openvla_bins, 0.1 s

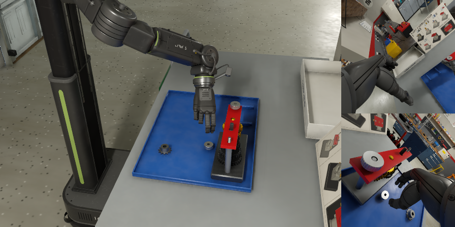R 115 34 1164, 4 81 59, 0 59 -81, 38, tips 12 14 104, 20 65 105, 6 64 105, -8 34 55, -18 33 50. L 135 -446 1158, 4 81 58, -98 -10 20, 81, tips 13 10 103, 18 -89 104, 3 -90 105, -11 -90 102, -24 -88 86. Base. Camera 797, -4 -82 -58

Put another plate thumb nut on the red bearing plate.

128 135 132 128 131 130 121 128 128 128 128 128 128 128 128 128 128 128 128 128 128 128 128 128 128 128 128 128 255 128 128 128 128 128 128 128 128 128 128 128 128 128 128 128 128 128 128
